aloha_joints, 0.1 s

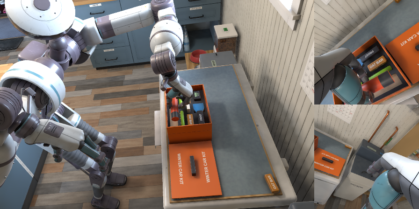R joints 16 76 62 129 91 -107 27, 426 -504 417, 0 -1 -100, 100 0 0, 119, tips 21 -14 152, 30 130 154, 6 130 155. L joints 123 26 -92 111 80 -98 96, 614 -27 177, -38 4 -92, -90 -26 36, 13, tips 21 -34 153, 23 -80 154, 9 -55 79. Torso joints 438. Base. Camera 801 -865 1018, -22 69 -69, 97 19 -13
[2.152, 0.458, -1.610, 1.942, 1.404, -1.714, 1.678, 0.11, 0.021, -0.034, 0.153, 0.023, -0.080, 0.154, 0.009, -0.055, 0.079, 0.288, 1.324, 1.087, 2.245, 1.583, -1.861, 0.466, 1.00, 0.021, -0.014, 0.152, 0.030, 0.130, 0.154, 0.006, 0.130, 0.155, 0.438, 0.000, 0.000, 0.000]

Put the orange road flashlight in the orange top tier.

[2.124, 0.442, -1.625, 1.945, 1.378, -1.705, 1.700, 0.00, 0.023, -0.047, 0.150, 0.025, -0.067, 0.151, 0.009, -0.055, 0.079, 0.288, 1.324, 1.088, 2.246, 1.584, -1.861, 0.467, 1.00, 0.021, -0.014, 0.152, 0.030, 0.130, 0.154, 0.006, 0.130, 0.155, 0.438, 0.000, 0.000, 0.000]
